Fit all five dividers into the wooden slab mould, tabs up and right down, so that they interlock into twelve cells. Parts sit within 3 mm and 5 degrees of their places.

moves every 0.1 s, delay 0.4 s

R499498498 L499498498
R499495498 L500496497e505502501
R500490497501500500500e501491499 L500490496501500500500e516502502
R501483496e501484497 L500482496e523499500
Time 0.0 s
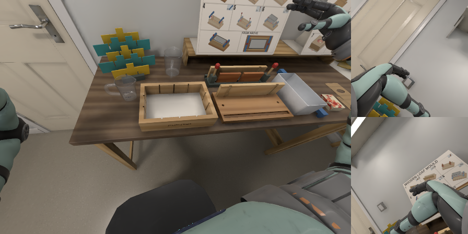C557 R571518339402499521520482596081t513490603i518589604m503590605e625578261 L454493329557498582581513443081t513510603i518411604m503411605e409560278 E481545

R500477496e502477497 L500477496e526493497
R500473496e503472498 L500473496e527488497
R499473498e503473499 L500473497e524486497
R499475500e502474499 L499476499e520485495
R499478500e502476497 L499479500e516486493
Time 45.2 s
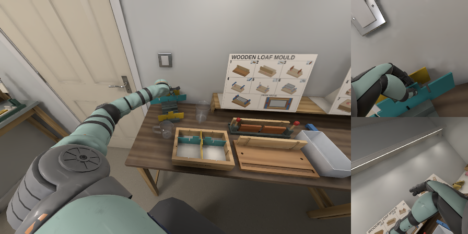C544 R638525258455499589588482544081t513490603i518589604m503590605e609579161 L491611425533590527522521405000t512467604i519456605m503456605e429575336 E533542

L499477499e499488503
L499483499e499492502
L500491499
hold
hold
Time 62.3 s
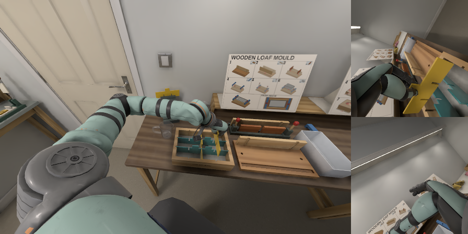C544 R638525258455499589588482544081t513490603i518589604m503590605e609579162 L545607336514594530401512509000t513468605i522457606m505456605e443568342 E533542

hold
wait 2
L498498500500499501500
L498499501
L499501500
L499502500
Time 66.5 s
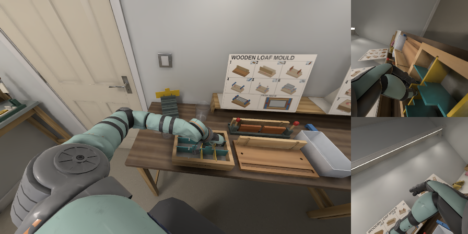C544 R638525258455499589588482544081t513490603i518589604m503590605e609579162 L545626335514593534401511510000t513468605i522457606m505456605e444581338 E533542

Lt502489497i498504499m500505498
L499499500t500498500i500501500m500501500
Lt500501500i500499500m500499500
L499498500t500501499i501497500m500498499
Lt500502499i500497499m500498499
L498496500i501494501m500497500
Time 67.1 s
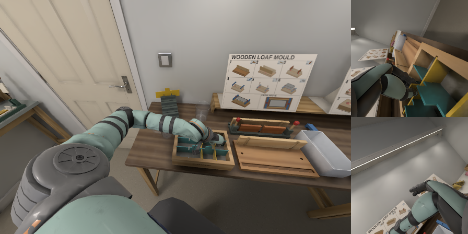C544 R638525258455499589588482544081t513490603i518589604m503590605e609579162 L545626335514593534401511510000t512468605i522456606m505456605e444581338 E533542

L498490499t500506500i500489499m500493501
L498484500500499500500t500511500i499486499m500488501
L494477507500496500500i499489499m500489500
L489472516501492500500t500506500i498493500
L483477525501487500500
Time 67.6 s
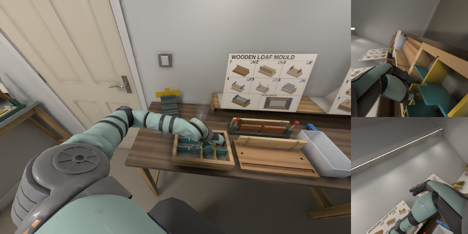C544 R638525258455499589588482544081t513490603i518589604m503590605e609579161 L545626335514593534401511510004t512471605i522454606m505453605e444580338 E533542

L479484532501484500500
L477488535501482500500
L476490535501482499500
L477491534502482499500
L477491534502482500500
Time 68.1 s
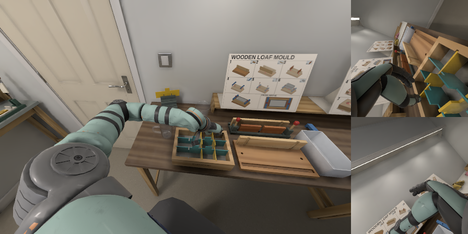C544 R638525258455499589588482544081t513490603i518589604m503590605e609579162 L539614343508593537401511495028t512481605i520440606m505441605e441573340 E533542

L477491535502482500500
L478492535502482500500
L478491535502482500500
L477491535502482500500
L477491535502482500500
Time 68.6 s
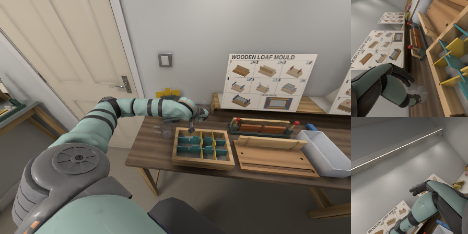C544 R638525258455499589588482544081t513490603i518589604m503590605e609579161 L527609363496592539408512462028t512481605i520440606m505440605e433569339 E533542

L477491535502482499500e502492502
L477491534502482499500e502493502
L477491534501482500500
L478491535501482500500
L478491535502482500500
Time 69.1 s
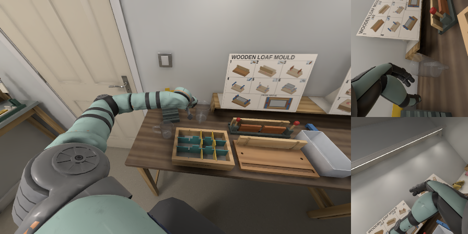C544 R638525258455499589588482544081t513490603i518589604m503590605e609579161 L514605383483591538427514433028t512481605i520440606m505440605e431567339 E533542

L478492535502482500500
L478491535502482500500
L477491535502482500500
L477492535502482500500
L478494535502483500500
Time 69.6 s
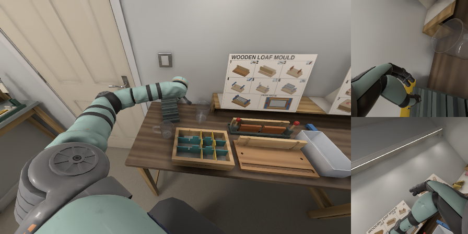C544 R638525258455499589588482544081t513490603i518589604m503590605e609579161 L501601403471590532454516412028t512481605i520440606m505440605e433564341 E533542

L479495534502483500500
L481496530502485500500
L483497525502487500500
L488499518502491500500
L493499510502495500500
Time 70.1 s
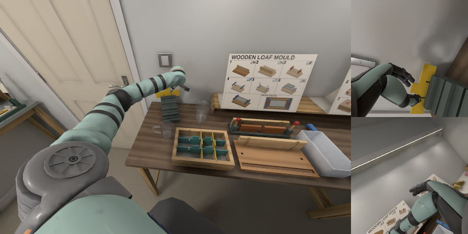C544 R638525258455499589588482544081t513490603i518589604m503590605e609579161 L489598423462590522487518403028t512481605i520440606m505440605e443563343 E533542

L496499504
hold
hold
L499504500t501496500i500504500m500502500
L499510500t501493500i500506500m500504500
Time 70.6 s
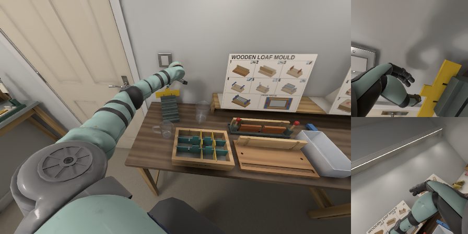C544 R638525258455499589588482544081t513490603i518589604m503590605e609579161 L482597433459590516506520402028t512481605i520440606m505440605e455561344 E533542

L499514499i500506500m500504500
L499514499t500495500i500506500m500504500
L499511499t500495500i500506500m500504500
L499508499t500495500i500506500m500504501
Lt500495500i500506500m500504501
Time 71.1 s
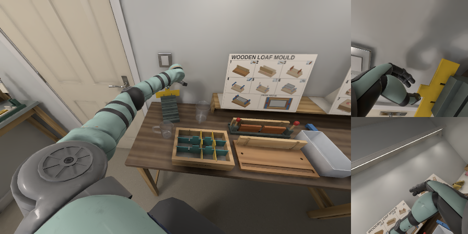C544 R638525258455499589588482544081t513490603i518589604m503590605e609579161 L482601433459590517505521402021t513477605i520444606m505443605e456562344 E533542

L499500499t500495500i500506500m500505500
Lt500495500i500507500m500506500
L498499499t500495499m500506499
Lt500500499i499502499m500506499
Lt500497499i499504499m500501499
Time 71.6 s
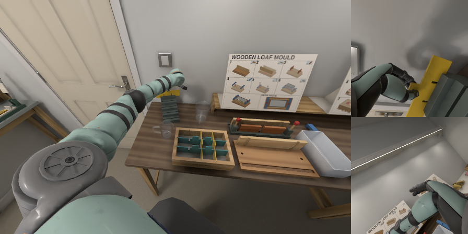C544 R638525258455499589588482544081t513490603i518589604m503590605e609579161 L482606433459590517505521402007t513470605i520452606m505449606e457564343 E533542

L499499499t501489496i498507497m500503498
Lt502481493i497510496m500505497
Lt502477491i496512495m500508496
hold
Li497513495m499508496
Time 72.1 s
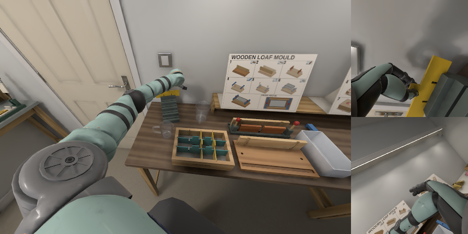C544 R638525258455499589588482544081t513490603i518589604m503590605e609579161 L482606433459590517505521402001t513469605i521455606m505455605e456564343 E533542

Lt502480491
Lt504480491
Li498511495
hold
hold
hold
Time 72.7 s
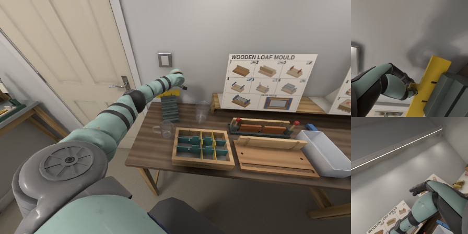C544 R638525258455499589588482544081t513490603i518589604m503590605e609579161 L482606433459590517505521402000t513466605i519455606m506455605e457565343 E533542

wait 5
L499496499
L499492499
L499486499
L499482499e500489502
L499484499e500490502
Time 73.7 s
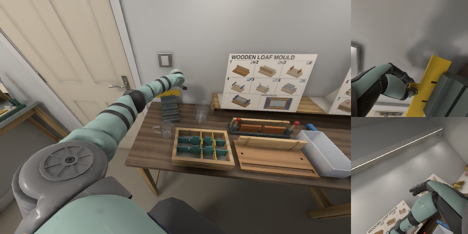C544 R638525258455499589588482544081t513490603i518589604m503590605e609579161 L482606433459590517505521402000t513466604i519455606m505455605e457565343 E533542

L498488499
L499493499
hold
hold
hold
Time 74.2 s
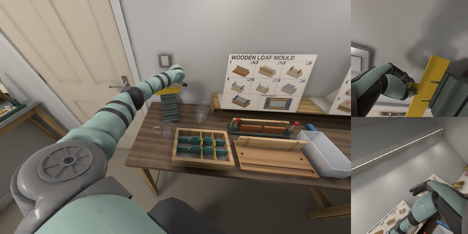C544 R638525258455499589588482544081t513490603i518589604m503590605e609580161 L482600434459590517505521402000t513466604i519455606m505455605e456561344 E533542

L500499495500502500500
L501499489500505500500
L503499482500509500500
L505500476499512500500
L507501471499515500500
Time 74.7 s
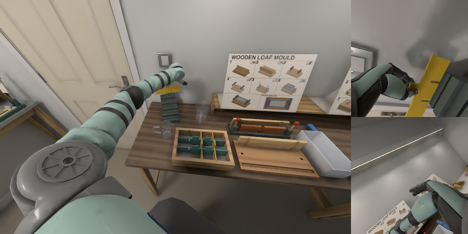C544 R638525258455499589588482544081t513490603i518589604m503590605e609579161 L482598433459590517505521402000t513466604i519455606m505455605e455561344 E533542

L508501467499517499500
L508501466499518499500
L509501466499518500500
L509501466498518500500
L508501467498518500500
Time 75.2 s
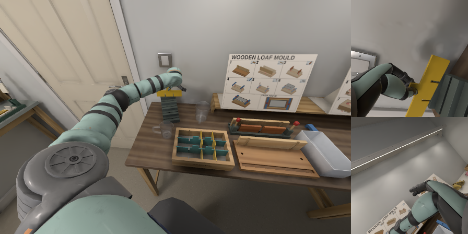C544 R638525258455499589588482544081t513490603i518589604m503590605e609579161 L486599422464589526483521404000t513466604i519455606m505455605e440563342 E533542

L508501467498518500500
L509501467499518500500e481492493
L509501467499518499500
L508502467498518500500
L509501467498518500500
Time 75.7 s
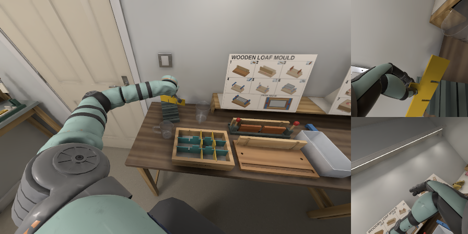C544 R638525258455499589588482544081t513490603i518589604m503590605e609579161 L492600404474590536451520415000t513466604i519455606m505455605e424562338 E533542

L509501467499518500500
L509501467499518499500
L508501467499518499500
L508500467499518500500
L509501467498518500500
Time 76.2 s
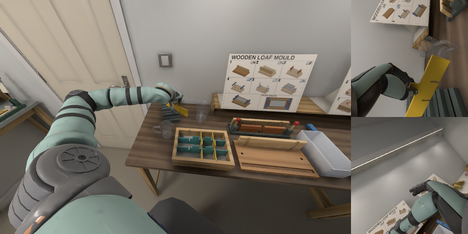C544 R638525258455499589588482544081t513490603i518589604m503590605e609579162 L497601388486590540428518433000t513466604i519455606m505455605e415558334 E533542

L509501468498518500500
L509501468499518500500
L509501468499518500500
L509501468499518500500
L509501468499519499500
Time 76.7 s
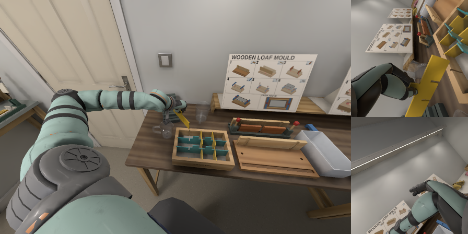C544 R638525258455499589588482544081t513490603i518589604m503590605e609579162 L503602368501591542408518464000t513466604i519455606m505455605e409555331 E533542

L509502468499518499500
L508503470499517500500
L507505473499515500500
L506509479499512500500
L504513484499509500500
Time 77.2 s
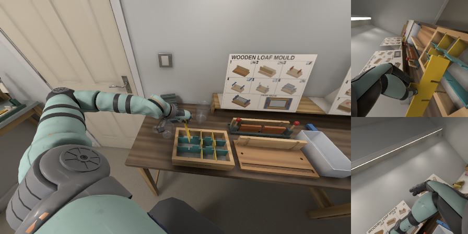C544 R638525258455499589588482544081t513490603i518589604m503590605e609579162 L508603352514591539402518494000t513466604i519455606m505455605e407553330 E533542

L502513491499505500500
L500510497
L499504499
L499500499
hold
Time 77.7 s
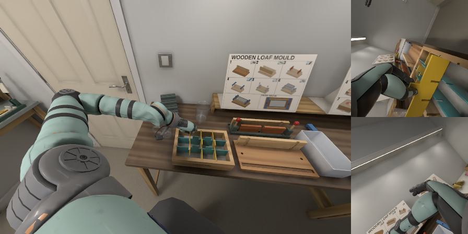C544 R638525258455499589588482544081t513490603i518589604m503590605e609579162 L513609339523592533403517519000t513466604i519455606m505455605e409556331 E533542

L499499499
hold
L498500499
L498502500500501501500
L498503500
L499503500
L499503501
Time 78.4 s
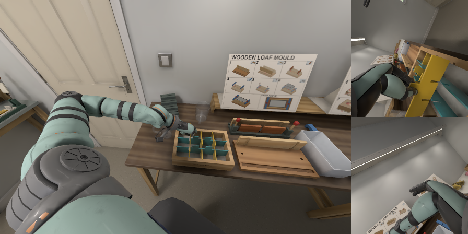C544 R638525258455499589588482544081t513490603i518589604m503590605e609579162 L513612338523592532404518520000t513466604i519455606m505455605e410558331 E533542

L499502501
L499502500501500500500
L499503499503500500500
L499504497503500500500
L499504495503500500500
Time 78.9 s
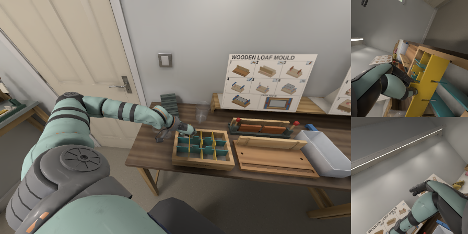C544 R638525258455499589588482544081t513490603i518589604m503590605e609579162 L513614339523592532404517521000t513466604i519455606m505455605e410558331 E533542

hold
L499499499501499499500
hold
L499499499500500500500
hold
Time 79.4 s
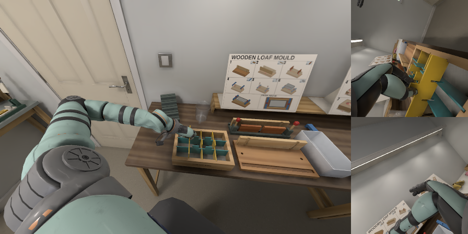C544 R638525258455499589588482544081t513490603i518589604m503590605e609579162 L513616338523591536404515521000t513466604i519455606m505455605e410562330 E533542

hold
L499500499
L499502499
L499504500
L499504500
L499504499
L499504499
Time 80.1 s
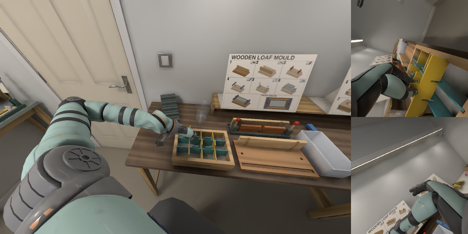C544 R638525258455499589588482544081t513490603i518589604m503590605e609579162 L512617338523590536404516521000t513466604i519455606m505455605e409563330 E533542

L499504500
L499504500
L499504499
L499504499
L499504499
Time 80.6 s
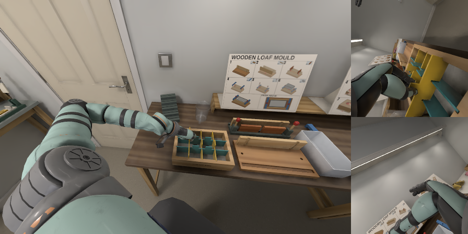C544 R638525258455499589588482544081t513490603i518589604m503590605e609579162 L513619338523590536404516521000t513466604i519455606m505455605e410565330 E533542

L499504499
L499503500
L499503500
L499504499
L499504499
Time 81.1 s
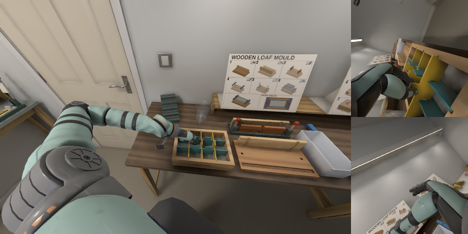C544 R638525258455499589588482544081t513490603i518589604m503590605e609579162 L512623338523590536404516521000t513466604i519455606m505455605e410567329 E533542

L499504499
L499504499
hold
L499500500
hold
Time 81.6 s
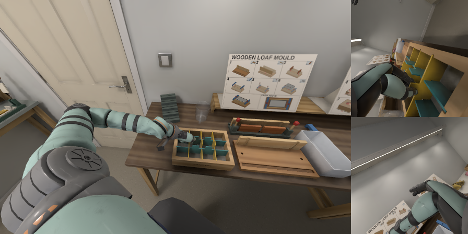C544 R638525258455499589588482544081t513490603i518589604m503590605e609579162 L512626338523590537404516521000t513466604i519455606m505455605e410569329 E533542

hold
Lt503483493i498510496m499507497
L499499500t501493498i499504499m500503499
Lt500501500i500499500m500499500
L499498500t500501500i500499500
Lt500502500i500498500m500498500
L499497500t500502500i500498500m500498500
L499492499t500504500i499495500m500495500
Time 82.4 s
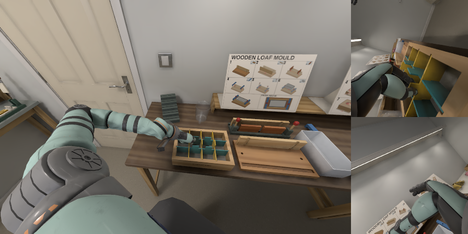C544 R638525258455499589588482544081t513490603i518589604m503590605e609579162 L513627338523590537404516521000t513467605i519454606m505454605e410570329 E533542

L499487499t500509500i500490499m500490500
L499478500t500514500i500486499m500486500
L500470503t500513500i501488499
L502464510
L503461518
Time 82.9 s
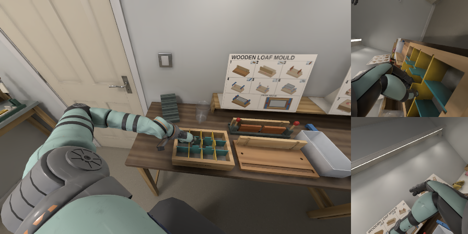C544 R638525258455499589588482544081t513490603i518589604m503590605e609579162 L513625338523590536403516521008t513470605i519450606m505450605e410569329 E533542

L504461524
L505464526
L504470523
L503476518
L502483513
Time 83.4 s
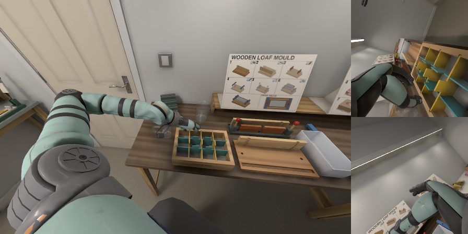C544 R638525258455499589588482544081t513490603i518589604m503590605e609579162 L514607344523590537403516521035t513484605i520437605m505437605e410556332 E533542

L501489508
hold
L499498500
hold
hold
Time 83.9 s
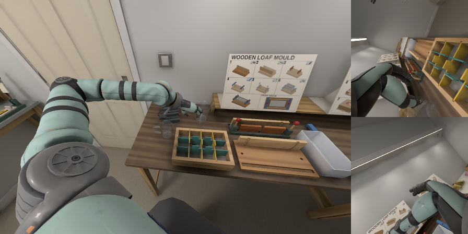C544 R638525258455499589588482544081t513490603i518589604m503590605e609579162 L516594355523590536403516521035t513485605i520437605m505437605e413546334 E533542

hold
hold
hold
hold
hold
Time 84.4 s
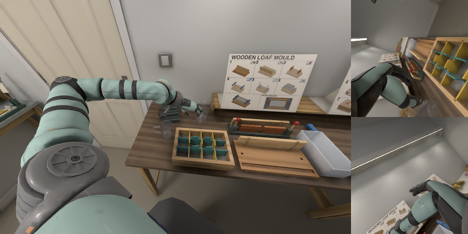C544 R638525258455499589588482544081t513490603i518589604m503590605e609579162 L516594355523590536404516521035t513485605i520437605m505437605e413546334 E533542

hold
hold
hold
hold
hold
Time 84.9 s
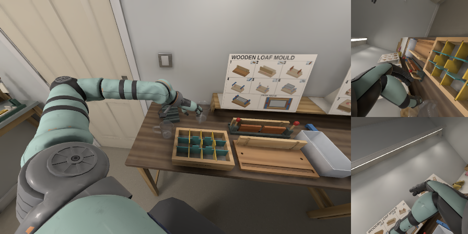C544 R638525258455499589588482544081t513490603i518589604m503590605e609579162 L516594355523590536404516521035t513485605i520437605m505437605e413546334 E533542

done
